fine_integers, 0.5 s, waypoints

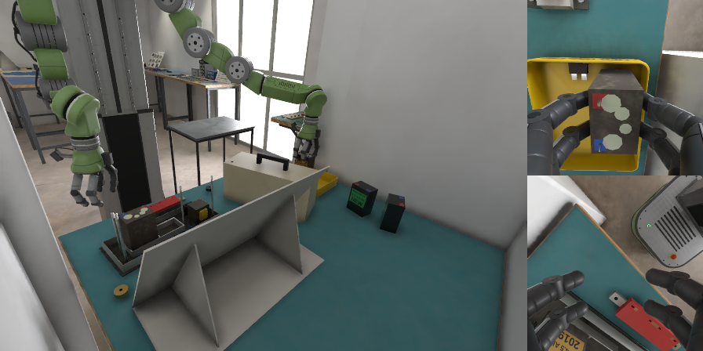R 330 -217 92, -1 0 -100, -75 66 0, 60, tips 18 -37 138, 18 38 138, -18 38 139, -18 -38 139. L 522 514 90, 0 0 -100, 0 100 0, 42, tips 18 29 147, 18 -29 146, -18 -29 147, -18 29 147. Base. Camera 1060 -357 494, -59 67 -45, 72 69 7
33030,-21682,9174,12917,-28566,23,5973,1818,-3747,13822,1842,3826,13840,-1842,3791,13857,-1842,-3805,13872,52227,51352,8981,-54,31396,-5,4154,1796,2870,14664,1842,-2884,14644,-1842,-2877,14654,-1842,2875,14668,0,0,0

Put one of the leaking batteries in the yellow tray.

33027,-21710,9163,12919,-28572,-5,5942,1818,-3680,13803,1842,3766,13845,-1842,3781,13866,-1842,-3767,13878,52108,51306,13276,-60,31409,8,5671,1796,3882,14675,1842,-3884,14663,-1842,-3876,14672,-1842,3890,14684,10,4,3
